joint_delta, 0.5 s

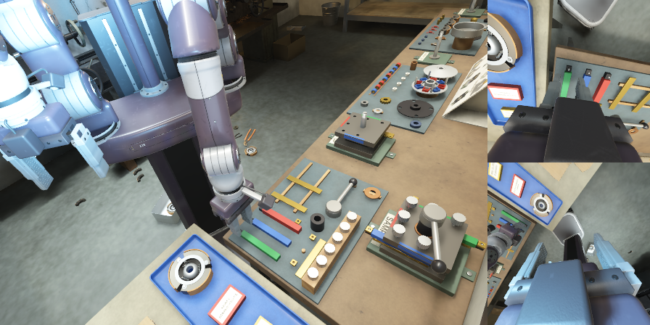R joints 4 -6 8 122 0 56 16, 330 -209 329, 0 0 -100, -34 -94 0, 94. L joints -24 41 19 104 -1 17 -134, 397 40 57, -1 1 -100, -37 93 1, 32. Torso joints 788. Base. Camera 790 -48 613, -71 23 -67, 45 88 -16

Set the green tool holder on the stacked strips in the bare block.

L500522504484497492503500 B500500500
